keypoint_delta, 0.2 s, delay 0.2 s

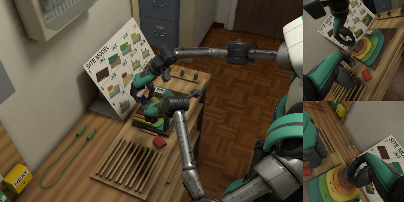R -67 836 865, 2 100 -1, -100 1 -9, 25, tips 15 26 124, 24 66 126, 7 65 125, -10 41 61, -21 40 55. L -3 836 726, -1 100 -1, 60 0 -80, 43, tips 15 -18 124, 24 -76 125, 6 -76 125, -10 -40 66, -22 -39 59. Base. Camera 973, -3 70 71, 100 4 0

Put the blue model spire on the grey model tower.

R500507500485500498515499501t501505499i499497499m500498499r500500500l500500500 L500500500497500504503500497t500499500r500500500l500500500 B500500500
